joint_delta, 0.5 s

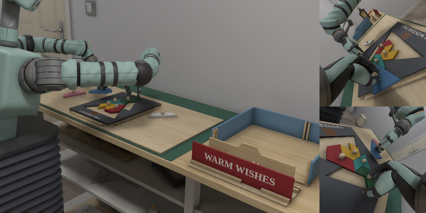R joints 87 53 -67 74 141 -81 -41, 592 -129 877, 4 -1 -100, -12 99 -1, 39, tips 13 13 105, 20 65 106, 6 65 105. L joints 87 52 -67 102 106 -61 9, 525 24 886, 2 -2 -100, -28 96 -2, 9, tips 12 -29 104, 20 -49 105, 5 -52 105. Torso joints 164. Base. Camera -553 -1265 1409, 71 61 -35, 65 -76 2

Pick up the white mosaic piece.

R456725454690313766789500t500499500i500500500m500501500 L506414511537619427322491t500491497i499504499m500505498 B500500500
